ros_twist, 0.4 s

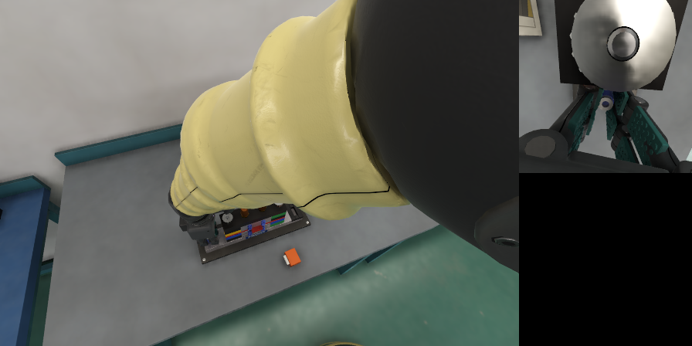R 763 -147 901, 1 0 -100, -65 76 0, 15. Base. Camera 527 -21 1544, 30 -49 -82, -85 -53 2

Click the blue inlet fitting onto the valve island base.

twist: {linear: {x: 0.001, y: 0.000, z: -0.041}, angular: {x: 0.00, y: 0.00, z: 0.00}}
gripper: {position: 0.000}
cmd_vel: {linear: {x: 0.000, y: 0.000}, angular: {z: 0.000}}
